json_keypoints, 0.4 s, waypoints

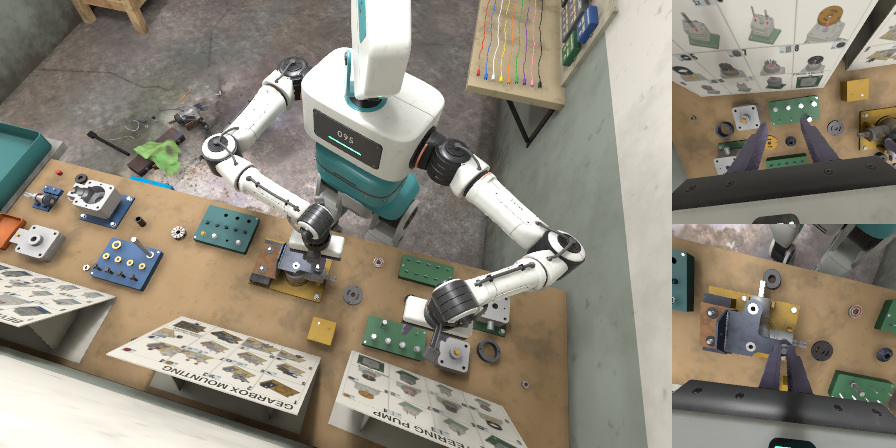R 378 82 118, 0 0 -100, -41 91 0, 11. L 400 400 213, 0 0 -100, 35 -94 0, 60. Base. Camera 674 333 1090, -39 -26 -88, -59 81 2
{"right": {"points": [378.3, 82.6, 237.7, 384.7, 68.1, 117.7, 372.2, 96.4, 117.7]}, "left": {"points": [399.6, 399.9, 332.7, 413.9, 362.4, 212.7, 386.0, 437.4, 212.6]}, "base": [0.0, 0.0, 0.000]}

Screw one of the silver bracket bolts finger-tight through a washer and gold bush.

{"right": {"points": [378.1, 83.7, 235.7, 373.2, 74.7, 115.8, 383.6, 91.8, 115.7]}, "left": {"points": [400.0, 400.0, 332.5, 414.1, 362.6, 212.5, 386.2, 437.5, 212.5]}, "base": [0.0, 0.1, 0.000]}
